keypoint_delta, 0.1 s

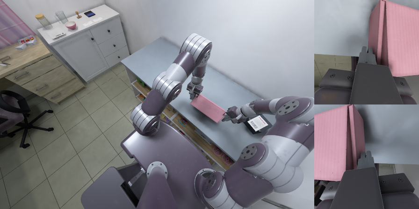R 456 691 233, -24 97 4, 71 20 -67, 2. L 266 691 403, 8 97 -23, 75 -21 -63, 3. Base. Camera 790, 0 89 45, 100 0 0

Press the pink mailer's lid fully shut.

R508495515489498489496499482 L513496510491498487483499492 B500500500
